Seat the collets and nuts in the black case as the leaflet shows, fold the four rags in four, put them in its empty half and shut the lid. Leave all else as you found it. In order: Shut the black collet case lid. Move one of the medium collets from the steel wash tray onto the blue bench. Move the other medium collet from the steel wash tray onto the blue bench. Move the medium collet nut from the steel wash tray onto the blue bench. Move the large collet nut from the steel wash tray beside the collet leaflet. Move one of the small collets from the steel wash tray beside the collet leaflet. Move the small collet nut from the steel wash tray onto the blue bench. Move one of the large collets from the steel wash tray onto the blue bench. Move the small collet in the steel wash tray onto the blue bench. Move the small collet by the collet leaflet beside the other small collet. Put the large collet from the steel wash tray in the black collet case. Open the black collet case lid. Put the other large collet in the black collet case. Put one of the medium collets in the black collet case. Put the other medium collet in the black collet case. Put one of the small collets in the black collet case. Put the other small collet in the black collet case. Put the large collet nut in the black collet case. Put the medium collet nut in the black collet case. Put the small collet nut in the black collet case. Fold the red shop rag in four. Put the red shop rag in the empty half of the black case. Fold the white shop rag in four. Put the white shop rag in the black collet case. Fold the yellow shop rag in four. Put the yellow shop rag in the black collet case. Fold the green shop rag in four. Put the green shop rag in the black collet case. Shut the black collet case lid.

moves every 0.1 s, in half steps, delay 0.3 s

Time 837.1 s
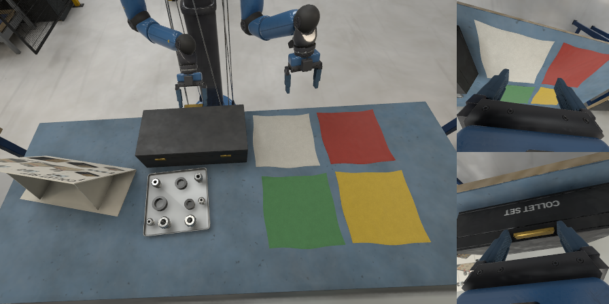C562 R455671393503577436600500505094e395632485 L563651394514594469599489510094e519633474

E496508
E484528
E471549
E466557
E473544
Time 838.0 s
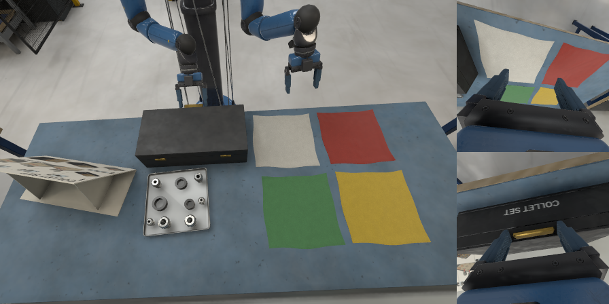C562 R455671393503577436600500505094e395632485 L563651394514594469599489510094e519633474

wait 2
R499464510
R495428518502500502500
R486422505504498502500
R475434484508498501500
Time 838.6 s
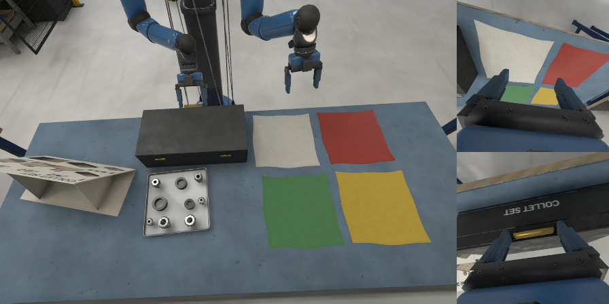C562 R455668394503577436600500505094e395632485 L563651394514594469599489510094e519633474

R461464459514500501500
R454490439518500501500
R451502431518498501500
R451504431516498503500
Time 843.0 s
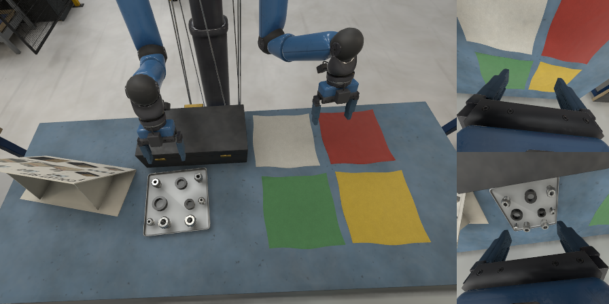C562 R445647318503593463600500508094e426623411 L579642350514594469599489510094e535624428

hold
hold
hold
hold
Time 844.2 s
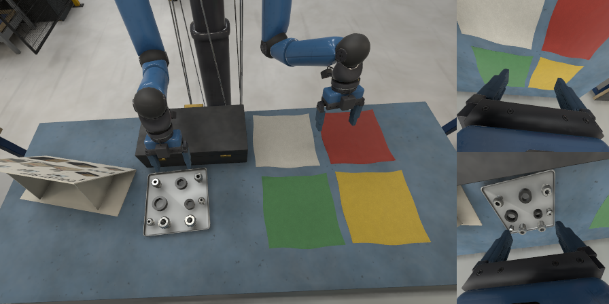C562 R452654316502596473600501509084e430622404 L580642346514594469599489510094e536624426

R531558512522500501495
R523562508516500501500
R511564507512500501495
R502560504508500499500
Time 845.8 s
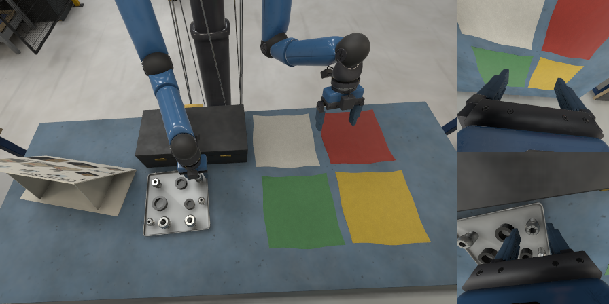C562 R463686320500600500600500508055e435618395 L580642346514594469599489510094e536624426

hold
hold
R500500500500502500460
R500500502500502500460
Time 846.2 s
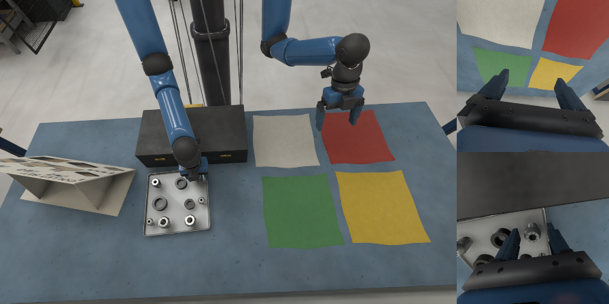C562 R463690320500600500600500508055e435618394 L580642346514594469599489510094e536624426

R500498502500500500460
hold
R500500500
hold
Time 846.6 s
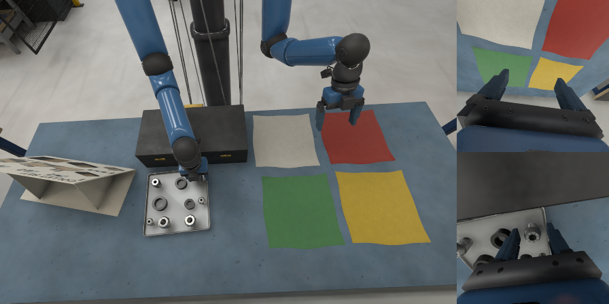C562 R463690320500600500600500508055e435618394 L580642346514594469599489510094e536624426

hold
R500500500500500500460
R500500500500500500490
R500500500500500500490
R500500500500500500490
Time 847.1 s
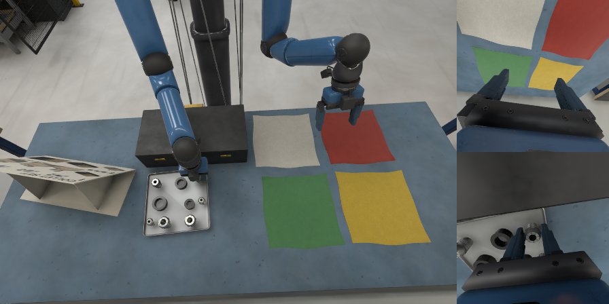C562 R463690320500600500600500508032e435618394 L580642346514594469599489510094e536624426

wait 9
R498482500
R498460500
R498440500
R496426498498500500500
R484414495490500501500
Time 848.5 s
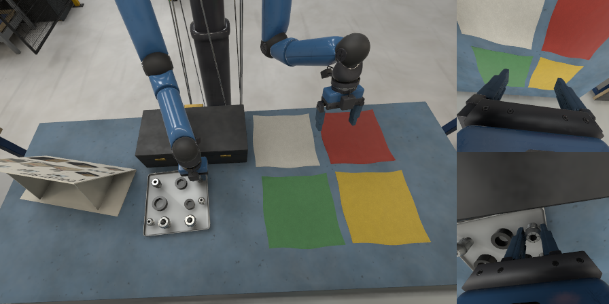C562 R463687320500600500600500508032e435619395 L580642346514594469599489510094e536624426

R470408494480500499500
R454410499474498498500
R438420508474498500500
R424448527484500501500
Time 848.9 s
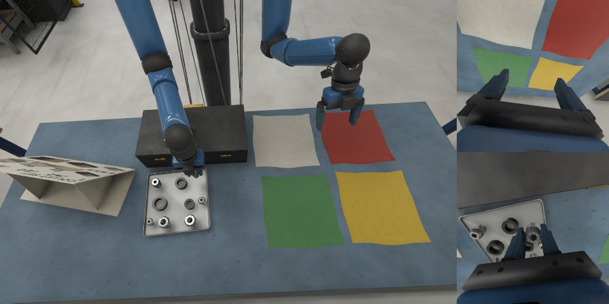C562 R460670319501600494600500508032e432620399 L580642346514594469599489510094e536624426

R413474546
R409490554
R410498556
R410500558
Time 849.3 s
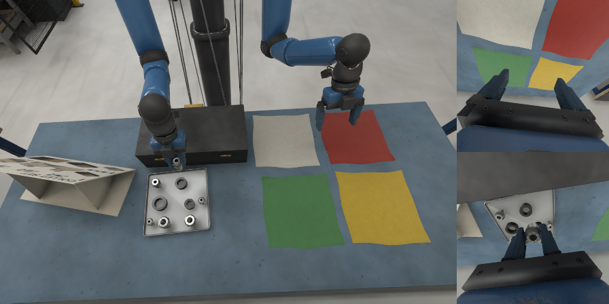C562 R445655324502598479600500509032e426623412 L580642346514594469599489510094e536624426

R410500558
R410500558
R410502560
R410502558
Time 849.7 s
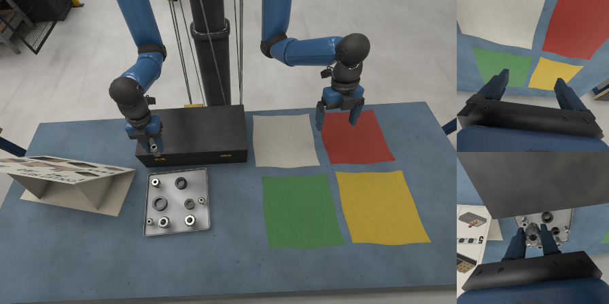C562 R423655338502598479600500509032e423625425 L580642346514594469599489510094e536624426

R410502558
R412512560504500502500
R416526562508500501500
R428546563518500503500
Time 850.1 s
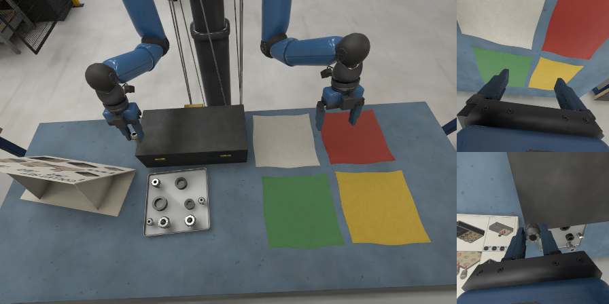C562 R405655349502598479600500509032e426624435 L580642346514594469599489510094e536624426

R440566560526500504500
R455580549526500504500
R470586534520502503500
R483582519
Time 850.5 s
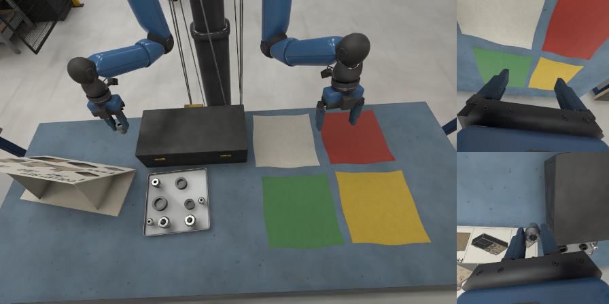C562 R389662363501599488600500509032e429624435 L580642346514594469599489510094e536624426

R493572509
R498560504
R500550502
R500536502
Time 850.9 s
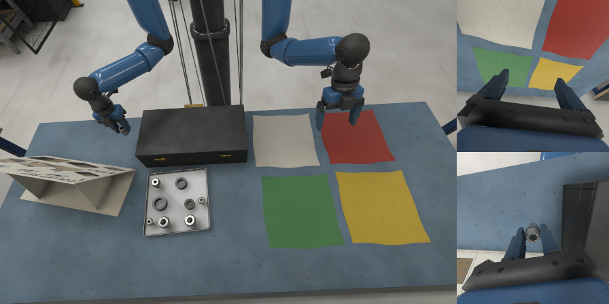C562 R383680369500600500600500508032e429624434 L580642346514594469599489510094e536624426

R500524500500500500521
R500512500
hold
hold
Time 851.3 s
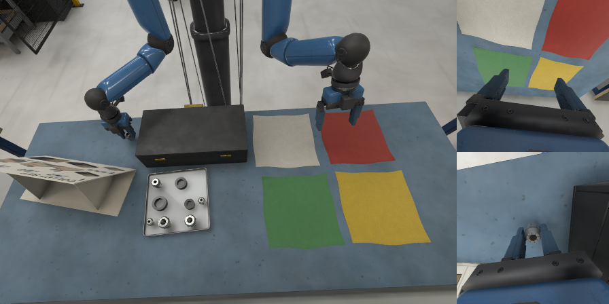C562 R382691370500600500600500508032e429624434 L580642346514594469599489510094e536624426

R500500500
hold
hold
R500482500
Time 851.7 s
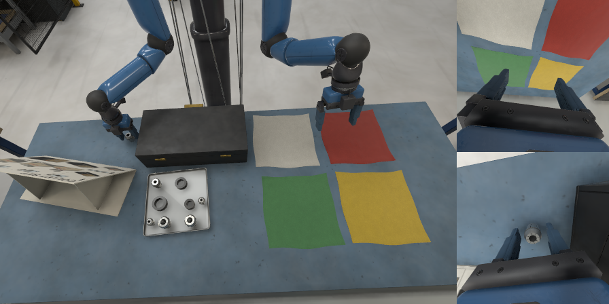C562 R382692370500600500600500508053e429624434 L580642346514594469599489510094e536624426

R500460500
R502444500
R504432496
R515422483492500499500
R528418466484500497500
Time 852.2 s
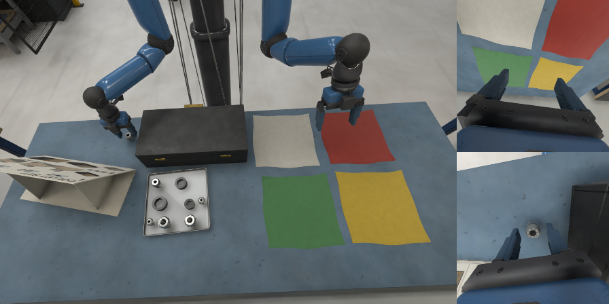C562 R383684369500600499600501508053e430624435 L580642346514594469599489510094e536624426

R541424451478498497500
R552434436474498498500
R561456426480500497500
R565476421
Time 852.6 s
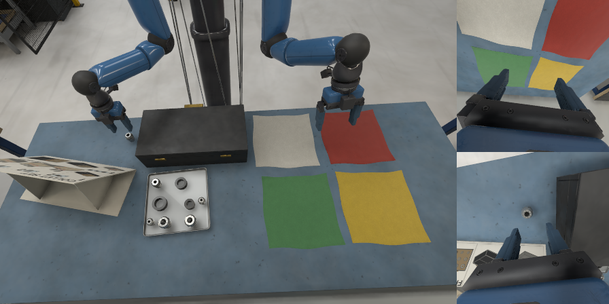C562 R388667362500599488600501509053e429624436 L580642346514594469599488510094e536624426

R565490419
R564498415
R564500415
R567500417
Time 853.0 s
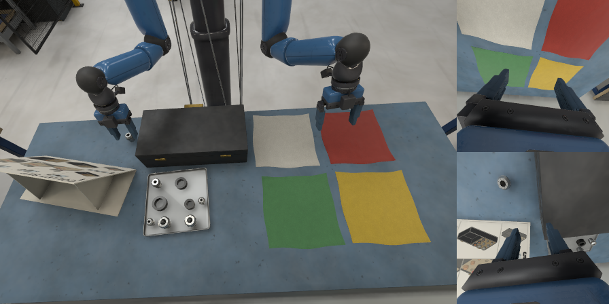C562 R402660346501598480600501508053e425624431 L580642346514594469599489510094e536624426

R567500419
R565502419
R551518430506500500500
R532538446514500499500
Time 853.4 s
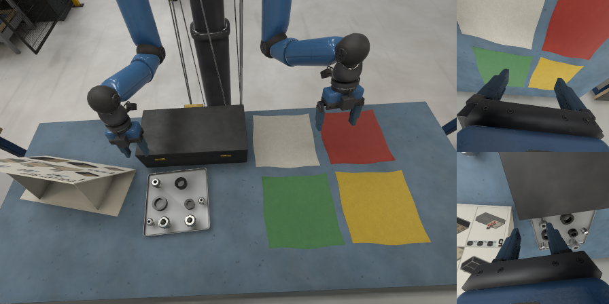C562 R418660325501598480600501508053e422624416 L580642346514594469599488510094e536624426

R508562467522500501500
R489576489528500502500
R486576499520500501500
R492568501508500499500
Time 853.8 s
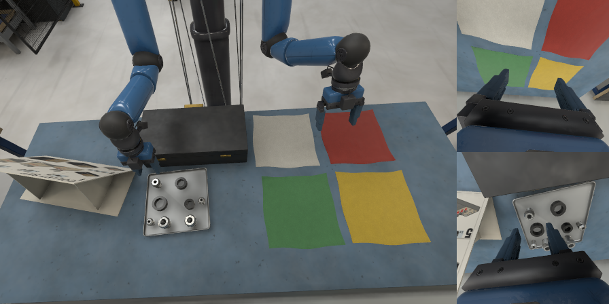C562 R424668316501600491600500508053e423621400 L580642346514594469599489510094e536624426

R498558500
R500546500
R500536502
R500526502
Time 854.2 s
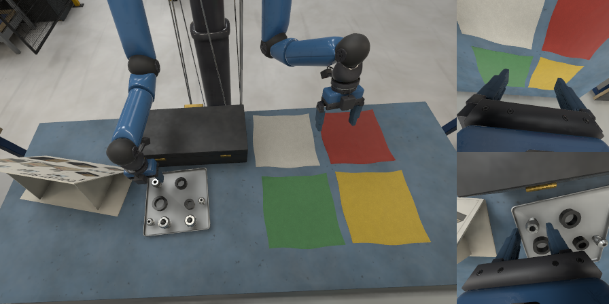C562 R422684315500600501600500508053e423619395 L580642346514594469599488510094e536624426

R500514500
hold
hold
R500498502500500500460
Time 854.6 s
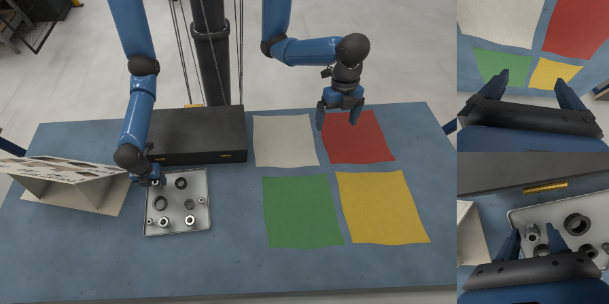C562 R422690315500600500600500508053e423619394 L580642346514594469599489510094e536624426

R500498502500500500460
R500500500500500500460
R500500500
R500500500500500500462
hold
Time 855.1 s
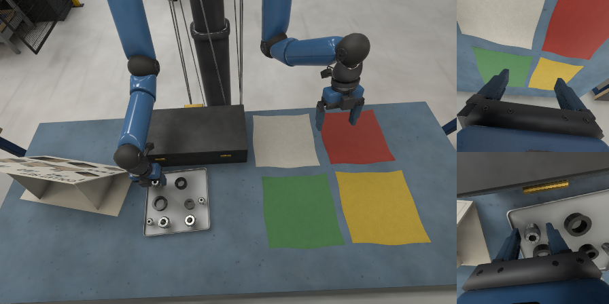C562 R422690315500600500600500508045e423619394 L580642346514594469599489510094e536624426

hold
hold
R500482500
R500462500
R500444500
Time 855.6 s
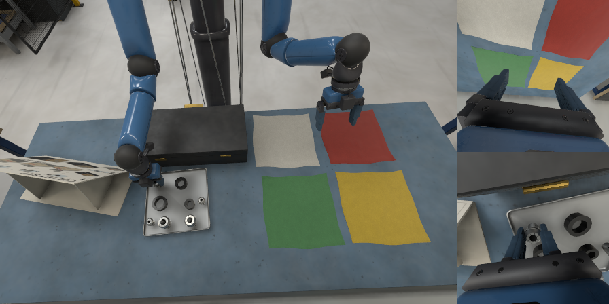C562 R422690315500600500600500508032e423619394 L580642346514594469599489510094e536624426

R502430500498500500500
R508416499490500501500
R512408497482500499500
R508408501476500498500
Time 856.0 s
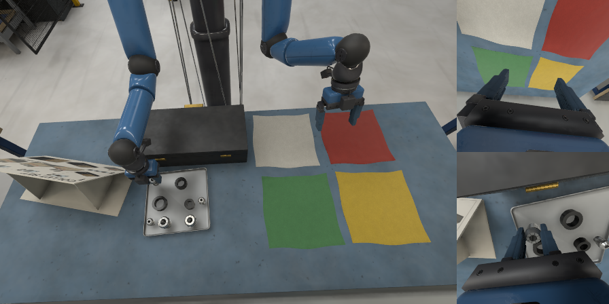C562 R422679315500600499600500508032e423620396 L580642346514594469599489510094e536624426

R499416512472500498500
R470442536482500499500
R440468556
R426488565
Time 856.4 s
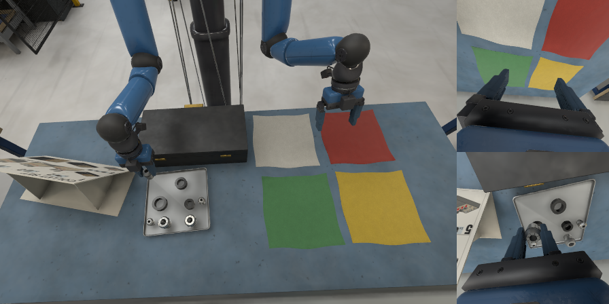C562 R424659316501598482600500508032e423622404 L580642346514594469599489510094e536624426

R422498567500500500500
R422500567
R424500567
R424500567
